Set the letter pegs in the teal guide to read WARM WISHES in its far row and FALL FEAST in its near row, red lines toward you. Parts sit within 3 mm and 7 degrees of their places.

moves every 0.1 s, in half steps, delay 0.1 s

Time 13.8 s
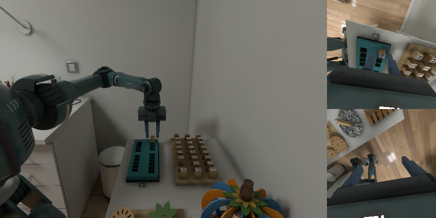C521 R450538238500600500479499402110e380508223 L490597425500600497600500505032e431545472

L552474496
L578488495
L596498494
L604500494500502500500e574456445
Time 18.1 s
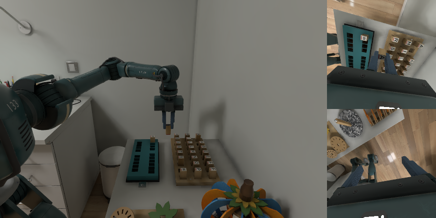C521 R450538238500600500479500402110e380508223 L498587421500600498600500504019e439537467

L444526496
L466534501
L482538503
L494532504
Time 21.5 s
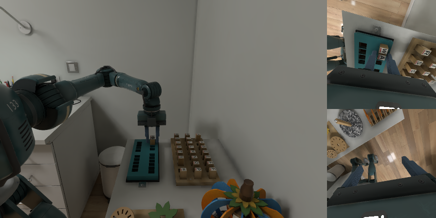C521 R450538238500600500479500402110e380508223 L489602420500600497600500504032e433545471

L498478502
L504468502500498500500
L514460505
L537468515502500500500
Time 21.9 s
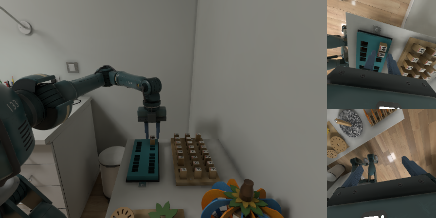C521 R450538238500600500479500402110e380508223 L492595422500600497600500505032e433544471

L563482526502502500500
L581496531
L587502533502502500500
L575508529502502500500
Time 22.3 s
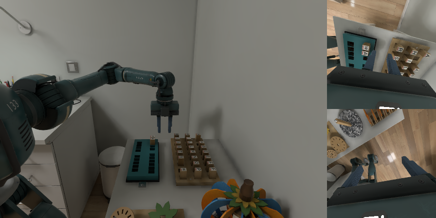C521 R450538238500600499479499402110e380508223 L509594429499600498600501504032e442539466

L555512522e531484477
L534512513
L516510507
L506508502
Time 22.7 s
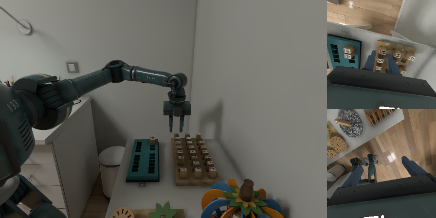C521 R450538238500600500479500402110e380508223 L515596431500600498600500504032e447537462

hold
hold
L500500500
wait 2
L500510500
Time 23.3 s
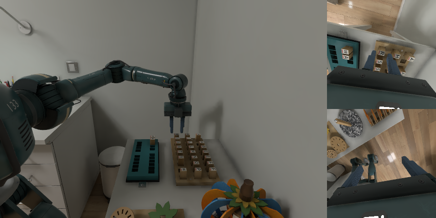C521 R450538238500600500479500402110e380508223 L515597432500600498600500504032e447537462

L498520500
L498526500
L500526500500498500495
L500518500
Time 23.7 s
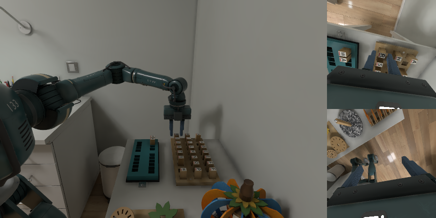C521 R450538238500600500479500402110e380508223 L515602432500600498600500504027e447539462

L500508500
hold
L500502500
L500500500500502500485
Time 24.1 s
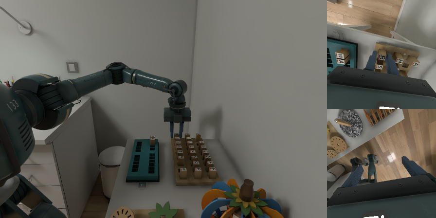C521 R450538238500600500479500402110e380508223 L515603432500600498600500504022e447539462

L500500500
L500500500500500500500
hold
L500498500500500500491
L500484500
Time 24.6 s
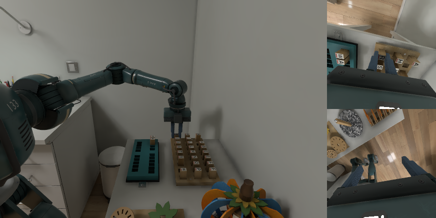C521 R450538238500600500479500402110e380508223 L515603432500600498600500504019e447539462

L500466500
L496444498
L488432494
L461442477500498500500
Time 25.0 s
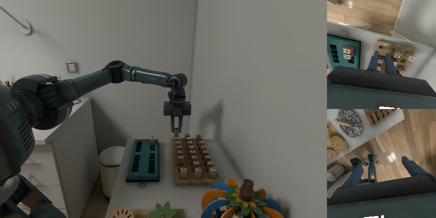C521 R450538238500600500479500402110e380508223 L513590430500600498600500504019e446537463

L432464457
L416484445
L412502443
L426514453
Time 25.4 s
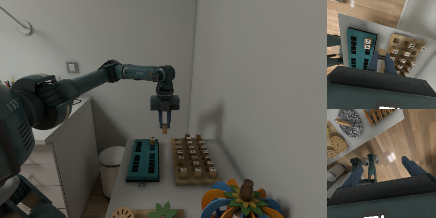C521 R450538238500600500479500402110e380508223 L497587420500600499600500504019e439539467

L447524470
L471532485e488506508
L486536495e494506504
L496530500e496508504
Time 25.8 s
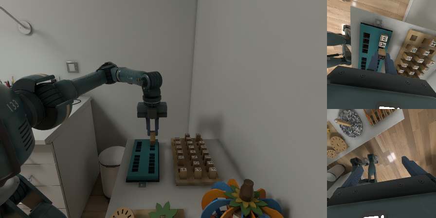C521 R450538238500600500479500402110e380508223 L490593416500600498600500504019e437541469

L498524502e496508504
L500514502e498504502
Le500502500
L500502500
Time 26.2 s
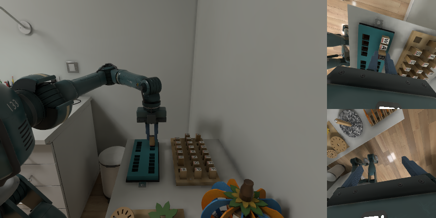C521 R450538238500600500479500402110e380508223 L490597416500600498600500504019e436542469

hold
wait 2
L500504500498500500500
L500506500
L500508500
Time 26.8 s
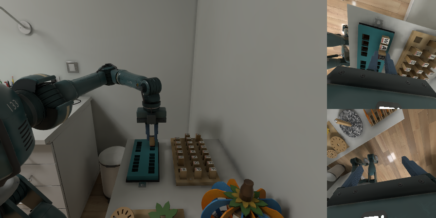C521 R450538238500600500479500402110e380508223 L489598416500600497600500504019e436542469

L500510500
L500512500
L500512500
L500512500
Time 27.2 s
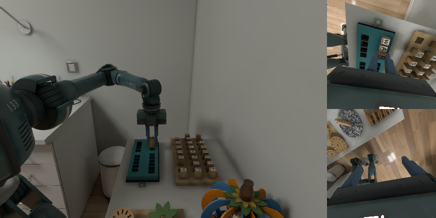C521 R450538238500600500479500402110e380508223 L490600416500600497600500504019e436543469

L500512500
L500512500
L498510500
hold
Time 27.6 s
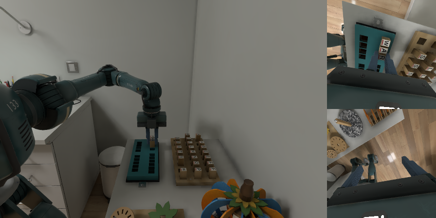C521 R450538238500600500479500402110e380508223 L490602416500600497600500504019e436543469

L498502500
hold
hold
L500502500500500500510
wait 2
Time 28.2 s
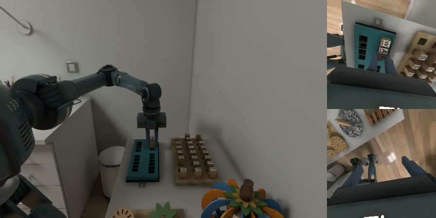C521 R450538238500600500479500402110e380508223 L490603416500600497600500504029e436543469

hold
L500492500500500500503
L500480500
L504468498
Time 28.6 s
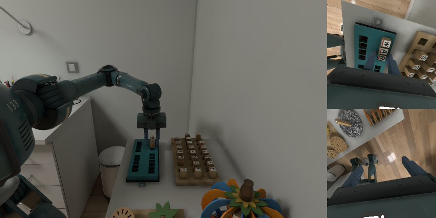C521 R450538238500600500479500402110e380508223 L490602416500600497600500504032e436543469

L510460496
L524464489e521470485
L545476480e541466471
L563488472e553468462
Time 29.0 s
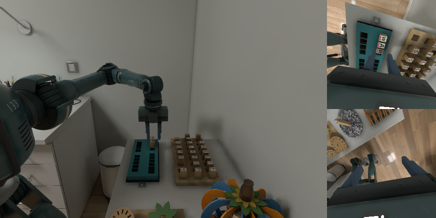C521 R450538238500600499479499402110e380508223 L495593414500600497600500504032e441538466

L571500467500500502500e562470452
L575502465e562474446
L577500463500502500500e560480442
L577500465e556484440
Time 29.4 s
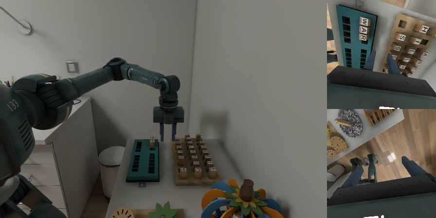C521 R450538238500600499479499402110e380508223 L512593406499600498600501504032e455532455

L573502467
L563506470
L551510478
L537512485
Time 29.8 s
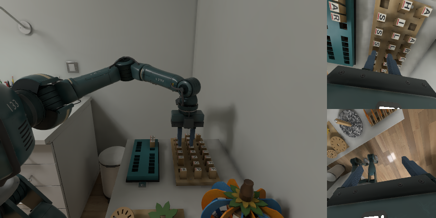C521 R450538238500600499479499402110e380508223 L525594401499600498600501504032e465532443

L520512491
L508508496
hold
L500502500
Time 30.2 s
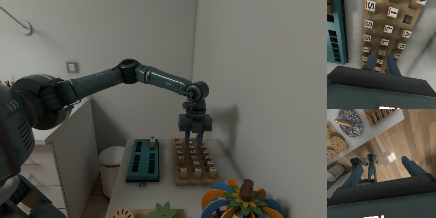C521 R450538238500600499479499402110e380508223 L529596399500600498600500504032e466533440

L500502500
hold
hold
L500510500
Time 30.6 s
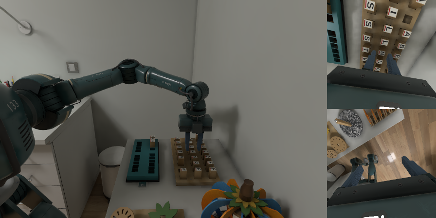C521 R450538238500600500479500402110e380508223 L529596399500600498600500504032e466533440

L500520500
L500526500502502500500
L500524500502502500495
L500516498500500500500
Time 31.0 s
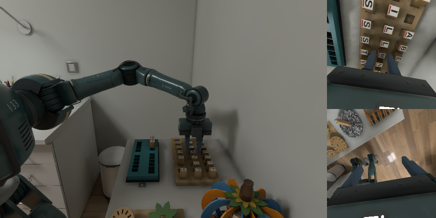C521 R450538238500600500479500402110e380508223 L529601399500600499600500503027e467534440

L500508500
L500504500
hold
hold
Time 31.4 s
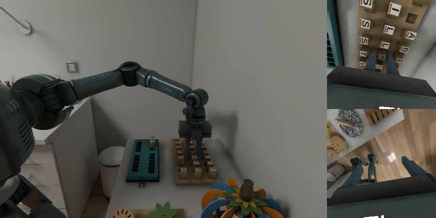C521 R450538238500600500479500402110e380508223 L529602399500600499600500503027e467535440

L500500500500500500485
hold
hold
hold
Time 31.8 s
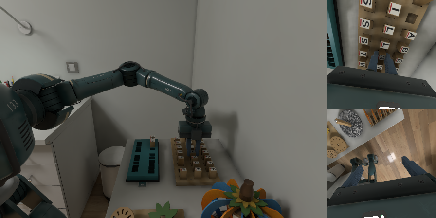C521 R450538238500600500479500402110e380508223 L529602399500600499600500503019e467535440

L500496500
L500484500500500500491
L500468500
L496446502
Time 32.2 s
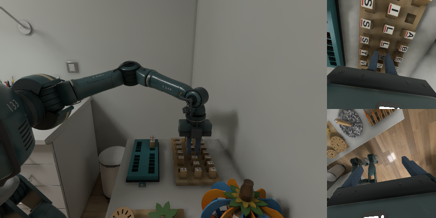C521 R450538238500600500479500402110e380508223 L529597399500600499600500503019e467534440

L488430504
L470442509e475472523
L449464516
L433484522
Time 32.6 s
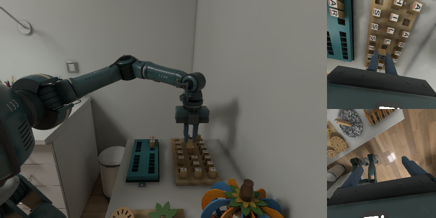C521 R450538238500600500479500402110e380508223 L522587401500600498600500503019e462529445

L425494523
L421498523500498500500
L423500523
L425502523
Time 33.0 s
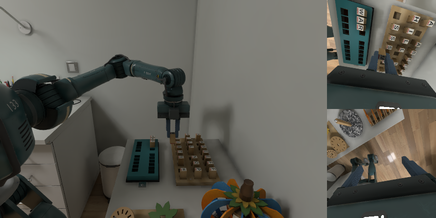C521 R450538238500600500479500402110e380508223 L503586406501600498600499504019e451532458

L431506521
L439514518
L451524516
L470532513
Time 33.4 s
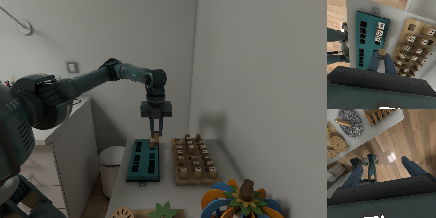C521 R450538238500600500479500402110e380508223 L492589410500600498600500504019e442537466

L486536509e486512511
L496530506e494504504
L498522504e496500502
L500514502e498502502
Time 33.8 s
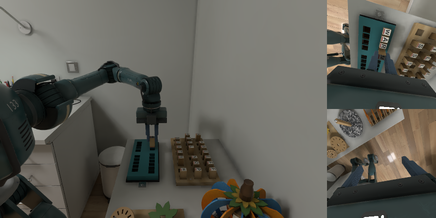C521 R450538238500600500479500402110e380508223 L490596411500600498600500504019e440539467

hold
hold
L500500500
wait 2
L500502500
L500504500
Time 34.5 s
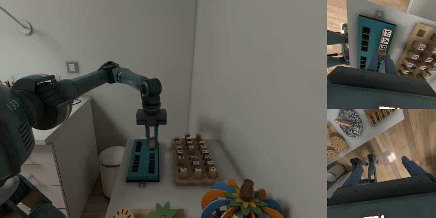C521 R450538238500600500479500402110e380508223 L490597411500600498600500504019e440539467

L500508500
L500510500
L498510500498500500500
L498510500
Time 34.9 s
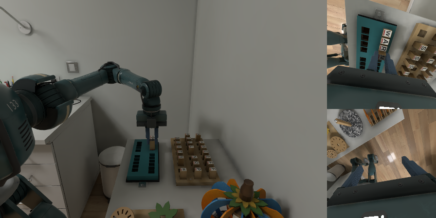C521 R450538238500600500479500402110e380508223 L490599411500600497600500504019e440540467

L500512500
L500514500
L500512500
L500510500
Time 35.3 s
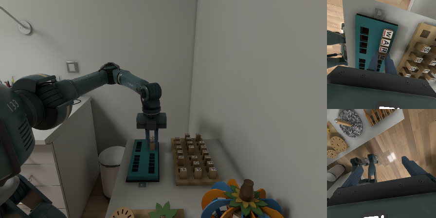C521 R450538238500600500479500402110e380508223 L490601411500600497600500504019e440540467

L500508500
hold
hold
L500502500500500500510
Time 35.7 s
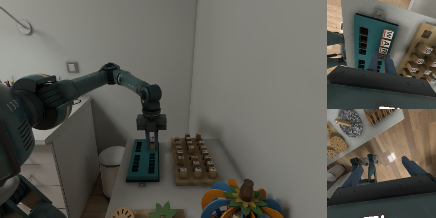C521 R450538238500600500479500402110e380508223 L490602411500600497600500504019e440541467

hold
hold
hold
L500496500500500500503
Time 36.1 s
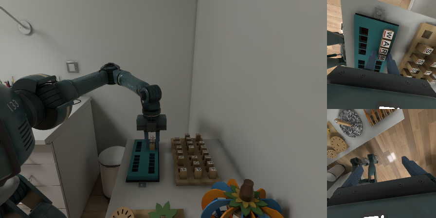C521 R450538238500600500479500402110e380508223 L490603411500600497600500504032e440541467

L500486500
L500474500
L504464494
L511460484
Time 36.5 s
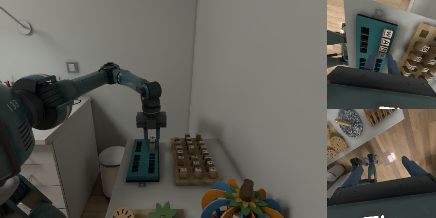C521 R450538238500600500479499402110e380508223 L490597411500600497600500504032e440540467

L525470465
L540486447
L548496434e564462442
L553500426e567462432
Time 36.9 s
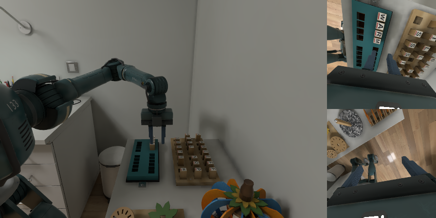C521 R450538238500600499479499402110e380508223 L500593398500600498600500504032e450533458

L555500424500500500500
L555502424
L555502426500502500500
L551502430
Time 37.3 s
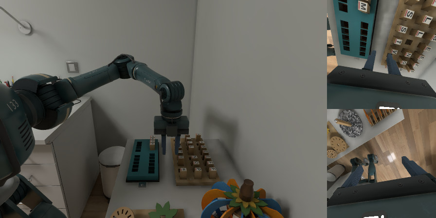C521 R450538238500600499479499402110e380508223 L511593384499600498600501504032e464528442

L540508443
L530512459
L517512477
L508508488
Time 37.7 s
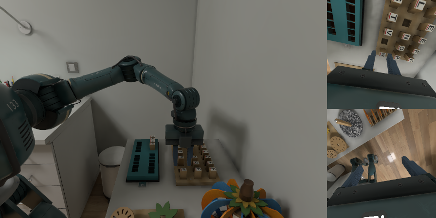C521 R450538238500600499479499402110e380508223 L518596375500600498600501503032e470529432

L504506496
hold
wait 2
L500500500
hold
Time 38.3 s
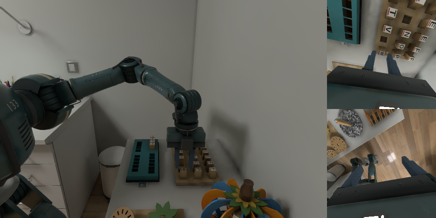C521 R450538238500600500479500402110e380508223 L518596374500600498600500503032e471529431

hold
L500510500
L498520500
L498524500
L500524500500500502495
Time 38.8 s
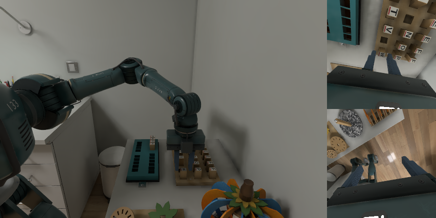C521 R450538238500600500479500402110e380508223 L518599374500600498600500503032e471531431

L500518498
L500510498
hold
hold
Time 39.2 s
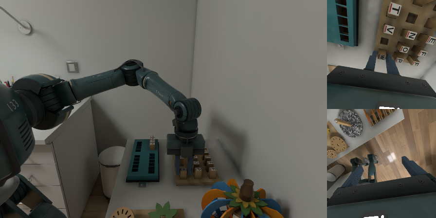C521 R450538238500600500479500402110e380508223 L518602374499600498600501503027e472532431

L500500500500498500485
hold
hold
hold
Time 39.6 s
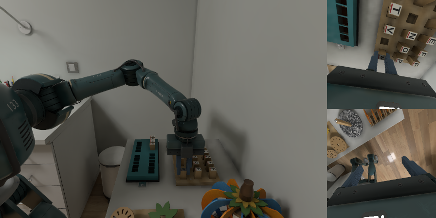C521 R450538238500600500479500402110e380508223 L518602374499600498600501504019e472532431

L500498500500500500491
L500484500
L500466502e494480500
L498444504
L492432510
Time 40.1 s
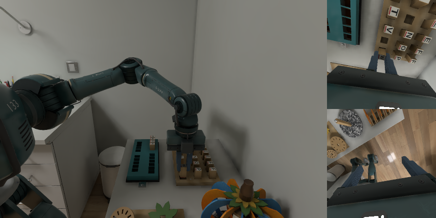C521 R450538238500600500479500402110e380508223 L518595374499600498600501504019e470529431

L473442529
L452464552
L435484568500500500500
L429496575
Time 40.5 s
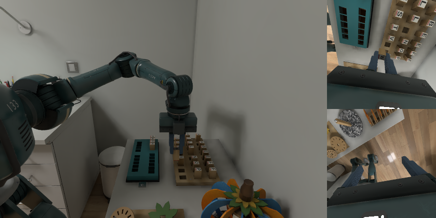C521 R450538238500600500479500402110e380508223 L508586384500600498600501504019e462526443

L429502573e437514580
L433506570500498500500e437518570
L446514556
L462524541
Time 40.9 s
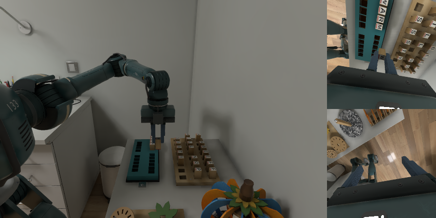C521 R449538238500600500479500402110e380508223 L494588398500600497600500505019e449531459

L479532525
L490536512
L496532504
L498522500
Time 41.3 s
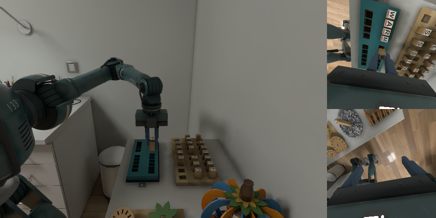C521 R450538238500600500479500402110e380508223 L491595402499600498600501505019e446535462

L500512500
L500506500
hold
hold
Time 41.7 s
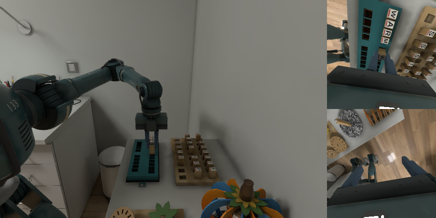C521 R450538238500600500479500402110e380508223 L490597402499600498600501505019e446535462

hold
L500502500
L500504500
L498508500500502500500
L500510500
L500512500
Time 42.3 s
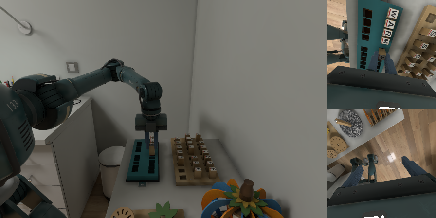C521 R450538238500600500479500402110e380508223 L490598402499600498600501504019e446536462

L500512500
L500510500
L500510500
L500512500
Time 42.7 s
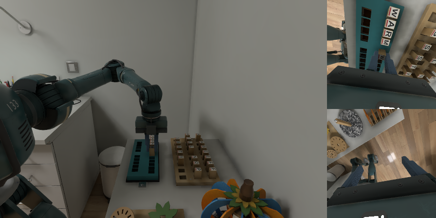C521 R450538238500600500479500402110e380508223 L490601402499600498600501504019e447536462

L500512500
L500508500
hold
hold
L500502500500500500510
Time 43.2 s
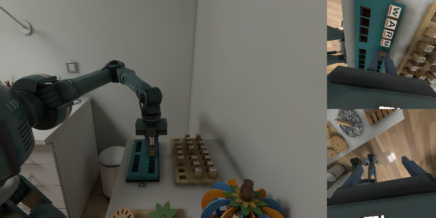C521 R450538238500600500479500402110e380508223 L490602402500600498600501504019e447537462

hold
hold
hold
L500492500500500500503
